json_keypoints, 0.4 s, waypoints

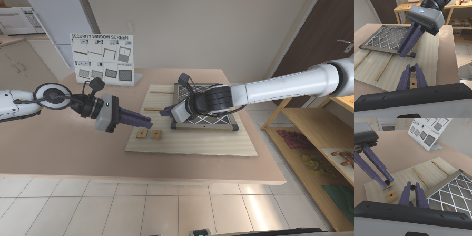R 528 12 979, 56 55 -62, 70 -71 0, 16. L 469 78 979, 20 -74 -65, -97 -26 0, 16. Base. Head -5 45. Camera 151 -7 1315, 70 -6 -71, -9 -100 0
{"right": {"points": [460.4, -54.5, 1052.8, 514.9, 24.6, 978.6, 540.3, -1.4, 978.5]}, "left": {"points": [445.3, 166.6, 1056.4, 451.8, 73.4, 978.9, 486.9, 82.9, 978.9]}, "base": [0.0, 0.0, 0.000], "head": [-0.087, 0.786]}

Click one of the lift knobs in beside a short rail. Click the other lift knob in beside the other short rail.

{"right": {"points": [567.8, -114.3, 1057.8, 646.7, -62.2, 983.1, 656.0, -80.0, 983.2]}, "left": {"points": [458.1, 69.4, 1062.0, 461.1, -22.9, 984.8, 480.9, -20.2, 984.9]}, "head": [-0.084, 0.786]}
